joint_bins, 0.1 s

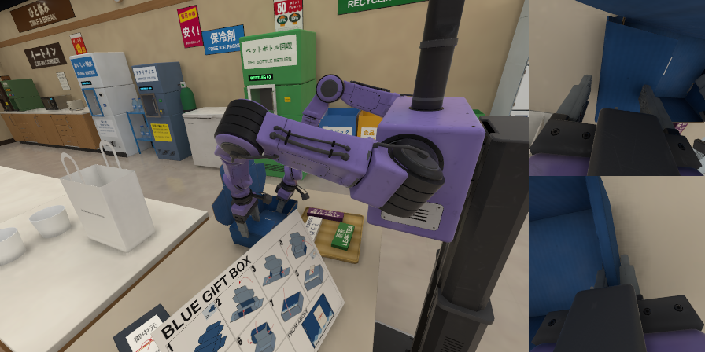R joints 116 -7 13 98 -95 -13 106, 528 -126 27, 34 2 -94, 7 -100 0, 13. L joints 115 20 35 94 -39 -46 59, 518 119 103, 1 -17 -99, 7 -98 17, 72. Torso joints 812. Base. Camera 59 687 637, 50 -75 -43, -85 -52 -9

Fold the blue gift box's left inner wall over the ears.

128 128 128 128 128 128 128 25 125 127 130 126 129 130 126 196 128 128 128 128
